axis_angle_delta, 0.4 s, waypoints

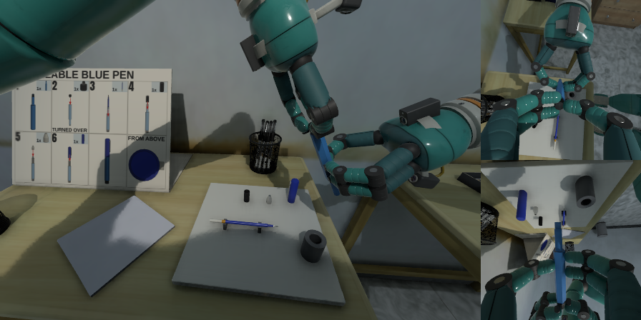R 420 -93 150, 1 88 -48, -100 0 -1, 11, tips 0 -16 130, 12 13 130, -12 12 130. L 420 -68 210, -1 -48 -88, -100 -7 5, 3, tips 0 12 129, 12 -8 130, -12 -9 130. Base. Head 6 32. Camera 197 9 296, 85 9 -52, 10 -99 0

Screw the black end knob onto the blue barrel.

right gripper: 1.1; thumb: 0.0 -0.1 0.0; index: 0.0 0.1 0.0; middle: 0.0 0.1 0.0
left position: 0.0 0.0 0.0; rotation: -0.13 0.58 0.80 0.1; gripper: 0.0; thumb: 0.0 -0.3 -0.2; index: 0.0 0.2 -0.1; middle: 0.0 0.3 -0.2
